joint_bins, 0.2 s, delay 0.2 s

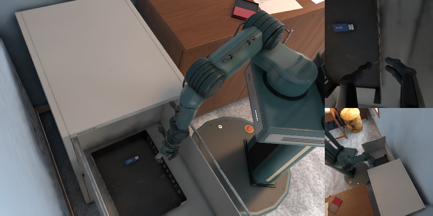R joints 43 -85 96 80 34 -2 157, 393 106 82, 9 6 -99, -85 -51 -11, 26, tips 0 -21 122, 10 19 123, -10 19 123. Torso joints 539. Camera 512 586 1134, -8 -56 -82, -99 -2 12

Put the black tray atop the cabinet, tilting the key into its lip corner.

116 141 148 108 129 128 126 21 128 135 126 128 122 126 128 122 126 128
